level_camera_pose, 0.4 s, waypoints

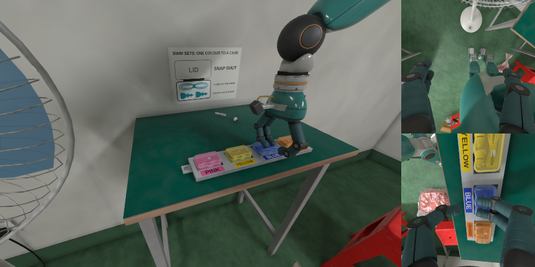R 187 221 290, 3 100 -9, -31 10 95, 25, tips 0 -20 129, 12 22 133, -12 22 133. L -226 -67 -103, 0 100 0, 70 0 71, 126, tips 0 75 145, 12 -74 147, -12 -74 147. Base. Head -45 31. Camera 250, 0 51 86, 100 0 0
R547555323503600491469510595025t500500500i500500500m500500500 L443483224500600500570500571126t500500500i500500500m500500500 B500500500 E500500

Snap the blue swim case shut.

R547554322504599490469510595022i500498498m500498498
